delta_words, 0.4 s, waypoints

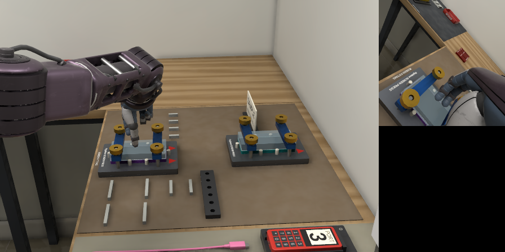R -123 446 783, 0 100 0, -24 0 97, 34, tips 13 16 104, 20 63 105, 5 63 105, -9 34 56, -18 32 50. Base. Camera 537, -1 48 88, 100 2 0

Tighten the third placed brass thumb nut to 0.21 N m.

R left 38 down 11 near 2 ccw 29 open 1t500500500i500500500m500500500r500500499l500501499 B500500500
